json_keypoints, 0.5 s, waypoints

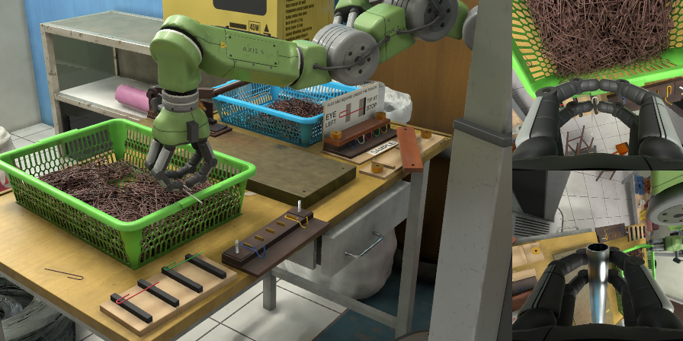R 225 144 280, -45 45 -77, -11 83 55, 0, tips 19 -7 146, 18 2 145, -18 4 145, -18 -4 145. L 141 572 133, 9 1 -100, 7 -100 0, 0, tips 18 8 130, 18 -5 130, -18 -14 131, -18 8 131. Base. Camera -819 983 621, 79 -46 -41, -51 -86 -1
{"right": {"points": [278.8, 89.8, 372.2, 226.0, 136.0, 274.3, 223.9, 152.6, 285.3], "thumb": [18.8, -6.5, 146.3], "index": [18.4, 2.4, 144.7], "middle": [-18.4, 4.4, 145.3], "ring": [-18.4, -3.7, 145.3]}, "left": {"points": [129.8, 571.4, 252.6, 141.8, 562.5, 133.1, 140.4, 582.4, 133.1], "thumb": [18.4, 8.0, 130.3], "index": [18.4, -4.9, 130.0], "middle": [-18.4, -14.0, 130.8], "ring": [-18.4, 7.5, 130.8]}, "base": [0.0, 0.0, 0.000]}

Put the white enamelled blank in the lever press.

{"right": {"points": [278.5, 91.4, 374.3, 225.7, 137.5, 276.5, 223.6, 154.1, 287.5], "thumb": [18.7, 27.4, 123.0], "index": [18.4, -37.7, 111.4], "middle": [-18.4, -36.8, 110.9], "ring": [-18.4, 37.8, 111.0]}, "left": {"points": [226.4, 555.4, 250.6, 225.8, 540.1, 131.1, 241.3, 552.7, 131.1], "thumb": [18.4, 6.1, 129.5], "index": [18.4, -2.2, 128.6], "middle": [-18.4, -10.4, 128.5], "ring": [-18.4, 3.7, 128.5]}, "base": [0.0, -0.1, 0.000]}
